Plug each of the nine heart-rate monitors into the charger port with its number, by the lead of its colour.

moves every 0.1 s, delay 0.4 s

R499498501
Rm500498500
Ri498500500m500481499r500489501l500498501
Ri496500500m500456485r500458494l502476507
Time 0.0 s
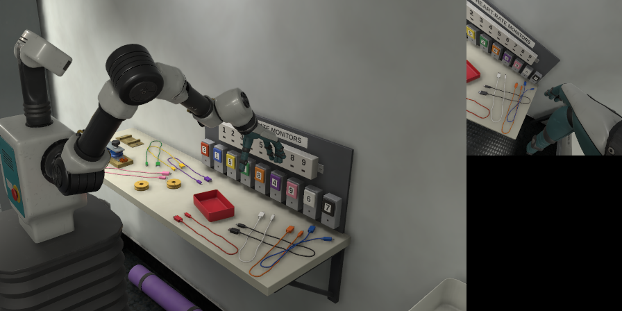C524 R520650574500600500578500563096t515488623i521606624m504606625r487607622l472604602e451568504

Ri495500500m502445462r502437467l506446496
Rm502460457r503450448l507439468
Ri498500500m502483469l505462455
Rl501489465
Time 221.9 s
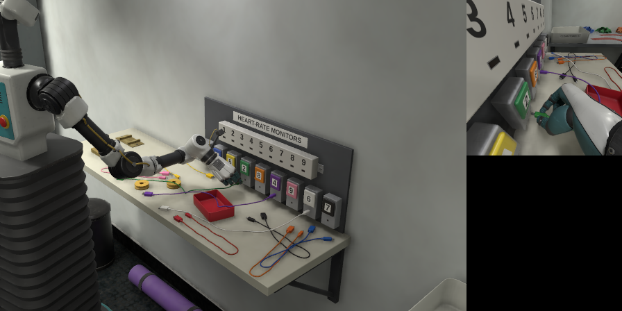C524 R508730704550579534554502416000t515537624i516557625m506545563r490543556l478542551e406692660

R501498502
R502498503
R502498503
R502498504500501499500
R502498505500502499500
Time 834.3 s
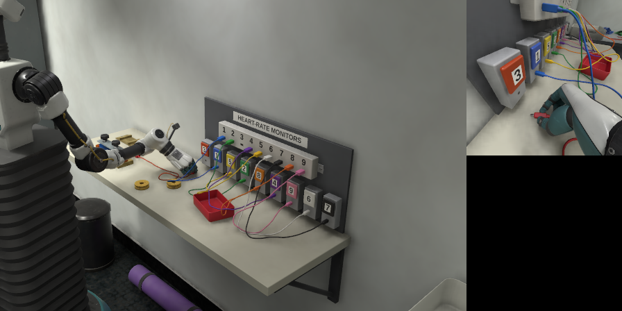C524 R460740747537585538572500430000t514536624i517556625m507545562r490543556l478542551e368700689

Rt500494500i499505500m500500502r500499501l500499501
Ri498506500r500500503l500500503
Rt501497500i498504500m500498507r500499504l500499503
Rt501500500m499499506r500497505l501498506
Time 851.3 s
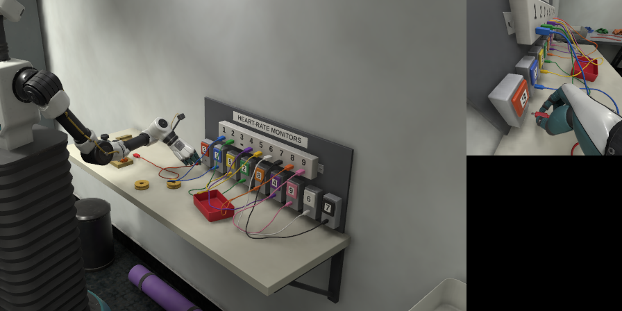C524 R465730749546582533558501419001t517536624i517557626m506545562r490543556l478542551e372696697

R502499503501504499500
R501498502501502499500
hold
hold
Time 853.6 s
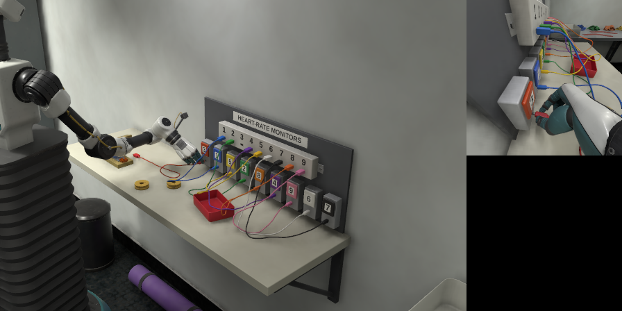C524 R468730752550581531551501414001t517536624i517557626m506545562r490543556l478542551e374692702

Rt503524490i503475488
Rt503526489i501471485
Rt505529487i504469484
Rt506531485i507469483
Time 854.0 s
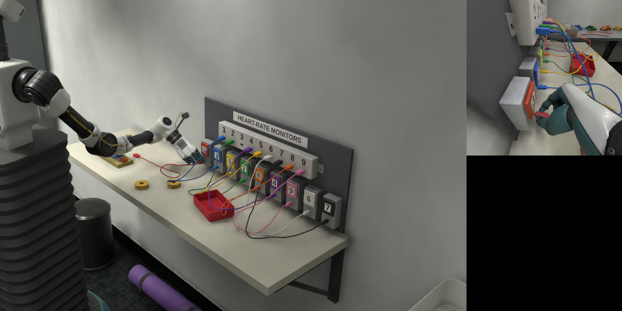C524 R468731753551581529549501413000t516536624i520557626m506545562r490543556l478542551e374691704

Ri506469483
hold
hold
R500498502500501500500
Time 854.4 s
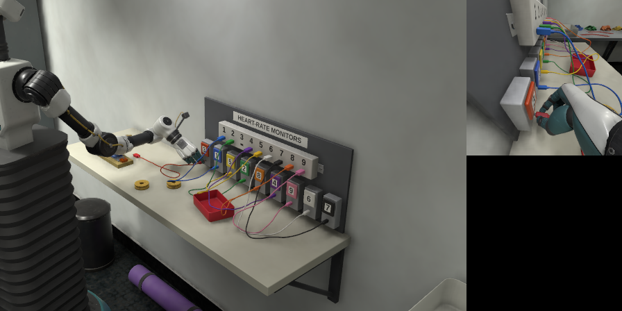C524 R468730753551581530549501413000t515536624i516557626m506545562r490543556l478542551e375691705

R500498503500502500500
R501498504500502500500
R501498504499502501500
R502498504
R503498505499501501500
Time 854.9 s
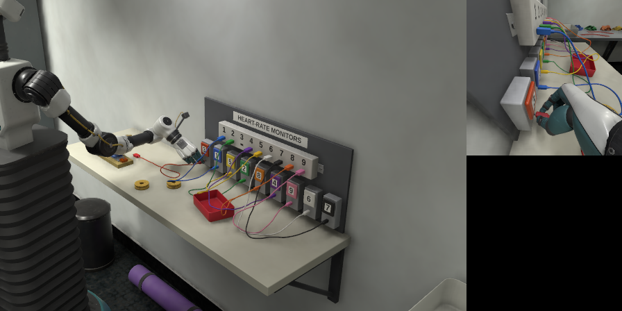C524 R468730753551581529548501413000t516537624i516557626m506545562r490543556l478542551e375690705

R502499504500500501500
R502499504t507529486
hold
hold
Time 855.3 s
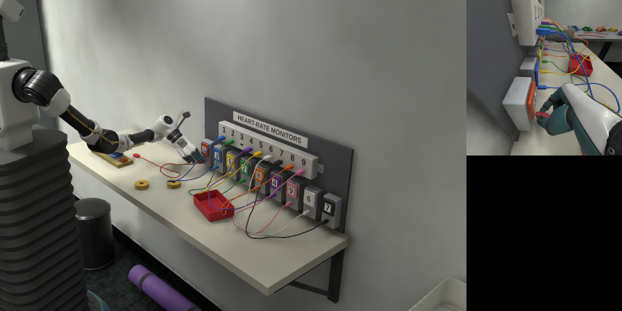C524 R468730753551582527546501411000t515537624i516557626m506545562r490543556l478542551e376689707

R502498503
R502497503
hold
R503497504501500499500
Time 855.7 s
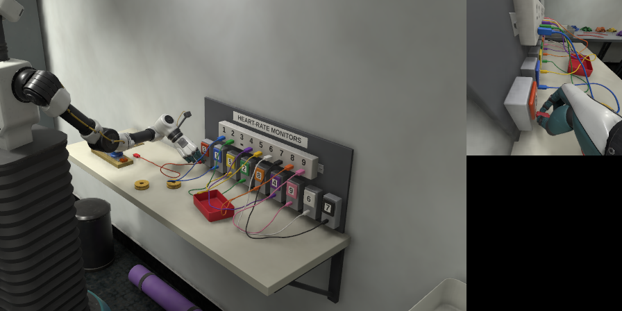C524 R469730754550583526545501411000t515537624i516557626m506545562r490543556l478542551e376688708

R503498504502501499500
R504499504
R503499505502501499500
hold
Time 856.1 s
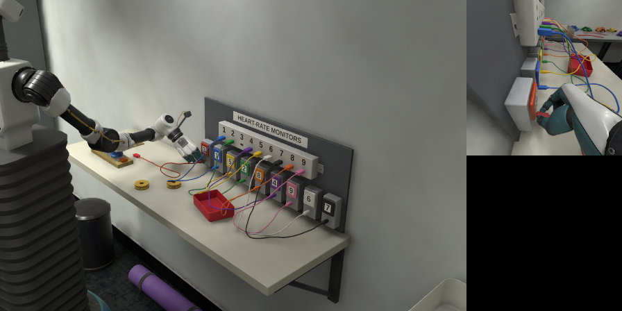C524 R469730754550583526546501411000t515537624i516557626m506545562r490543556l478542551e376688708

R503498505501501499500
hold
R503498505
hold
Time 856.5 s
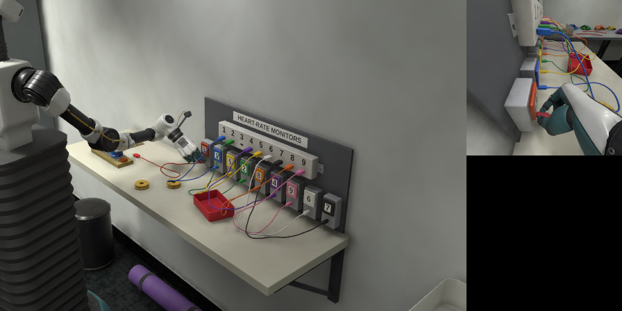C524 R469730754551582527544502410000t514538624i516557626m506545562r490543556l478542551e376687708

R503498505501499499500
hold
hold
Rt509528487
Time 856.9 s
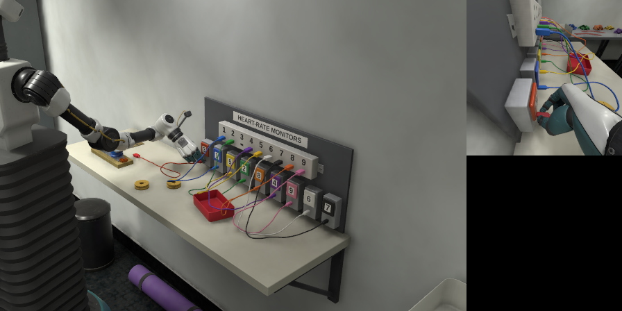C524 R469730754552582526543502410000t514538623i516557626m506545562r490543556l478542551e376687709

R503499505
R503499506501501499500
R504499506502502498500
R505499507503502498500
R505500507503502498500
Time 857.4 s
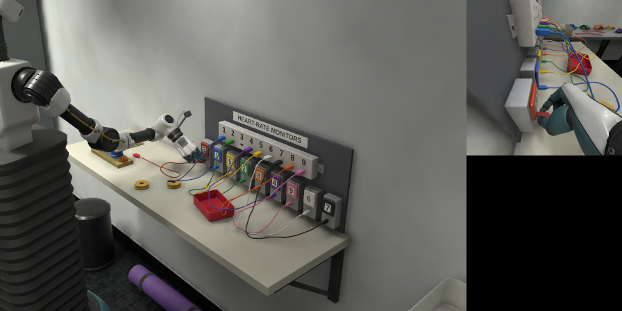C524 R469730754552581527543502410000t514538623i516557626m506545562r490543556l478542551e376687709

R505499507502502498500t505529486
R506499508502502498500
hold
hold
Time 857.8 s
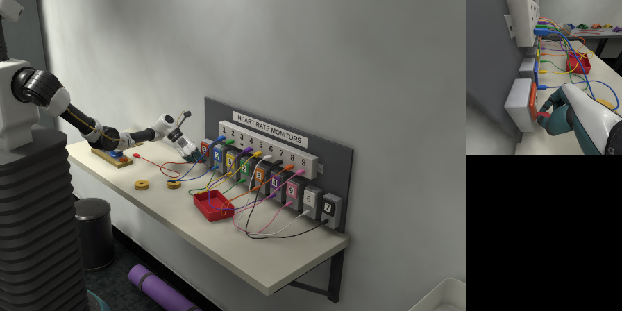C524 R469730754553581526541502409000t514538624i516557626m506545562r490543556l478542551e376687709

hold
hold
R500498507
R500497507501500499500
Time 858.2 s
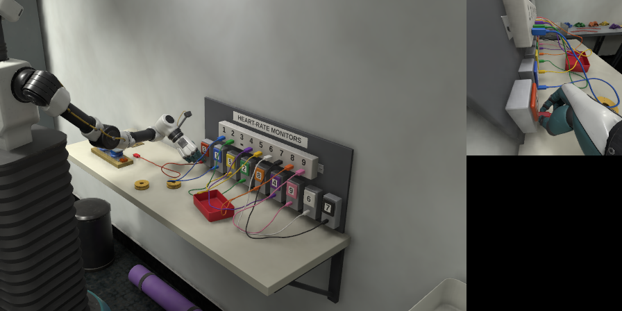C524 R470730755556579526538503408000t512539623i516558626m506545562r490543556l478542551e377685711

R500498508
R501499507
hold
R502499505502499499500
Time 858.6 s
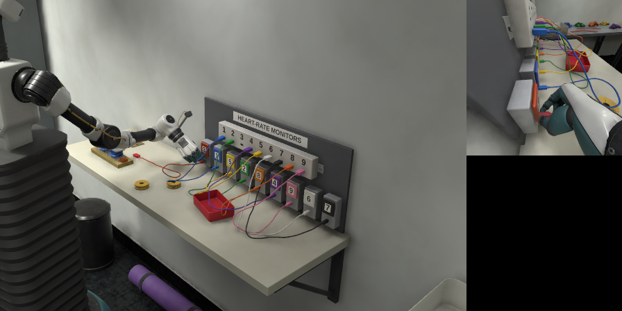C524 R470730755556579526538503408000t511539623i516559626m506545562r490543556l478542551e377685711

R502499505502500499500
R502498506
hold
R501499507
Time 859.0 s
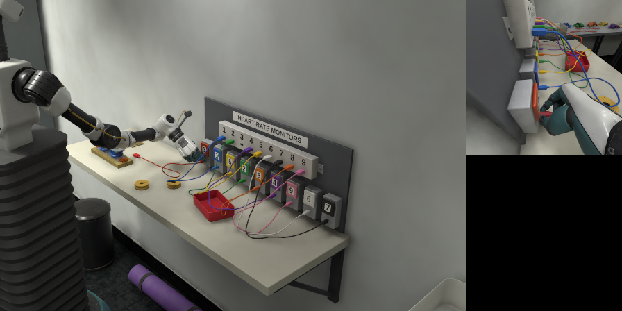C524 R470730755556579525537503407000t511540622i516559626m506545562r490543556l478542551e377685711

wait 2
R501498504499494502500
R501497501496488504500
R500496498495484505500
R500496497495485504500
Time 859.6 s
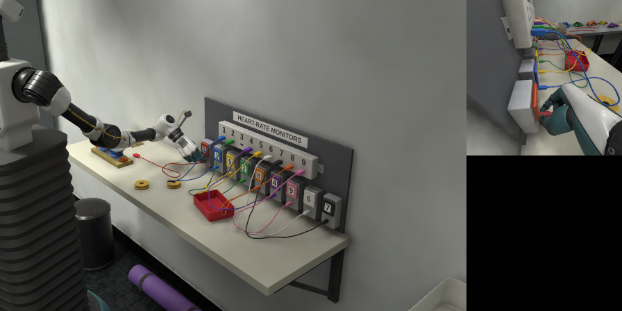C524 R470730755557578526536504407000t511540622i516559626m506545563r490543556l478542551e377685712

R499496497497490502500
R499496499
hold
R499496500500500500500
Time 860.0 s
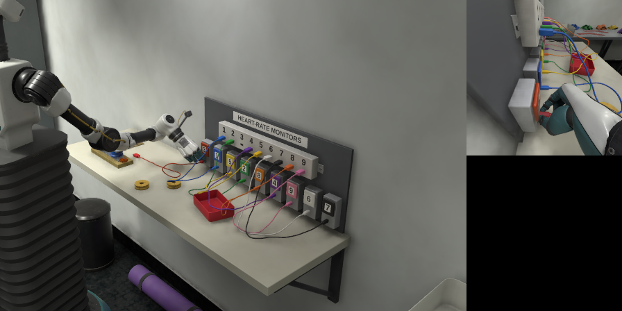C524 R470730755550582528547502412000t513539623i516559626m506545562r490543556l478542551e377688708

hold
hold
Rt502515494i503482493
Rt500501500i500500501
Rt500498500i500502500
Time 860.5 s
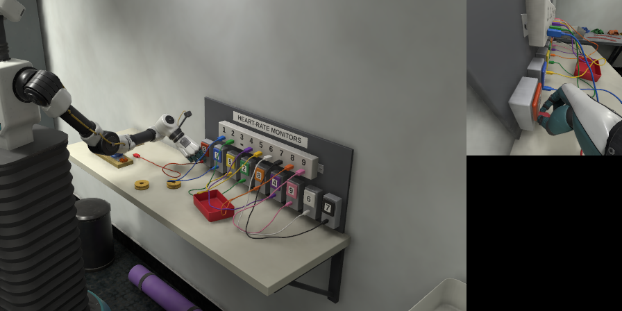C524 R470730754546584530555500416000t514538623i516558626m506545562r490543556l478542551e376690705

Rt501497500i500504500
Rt501494500i499506499m500500502r500499502l500499501
Rt501494500i499505499m500497504r501496504l501497503
Rt501496500i500502499m500499505r500499505l500499504
Rm500499507r500499503l501499503
R496500498500498500500m500500506r500501505l501499505
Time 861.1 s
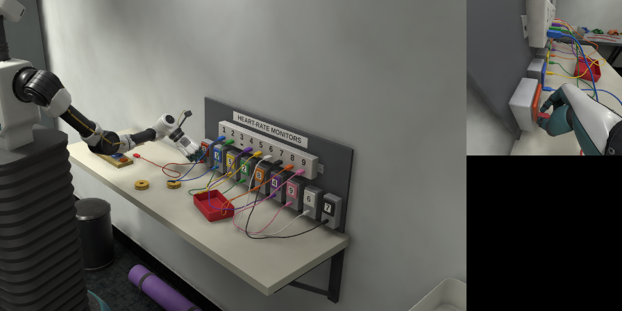C524 R470729754546584530555500416003t513535624i516560626m506545562r490543556l478542551e376689705

R493501495499495501500m500500505
R491502492499493501500l500500504
R490502491499493501500m500500502r500500502
R491502493499494500500
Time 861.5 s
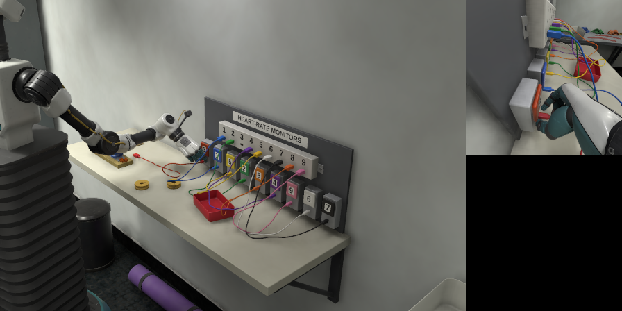C524 R470729754546584530555500416010t515530624i515565625m506544568r490541560l478540555e376689705

Rr500499501
R498499500500499500500r500499501
hold
R499498500
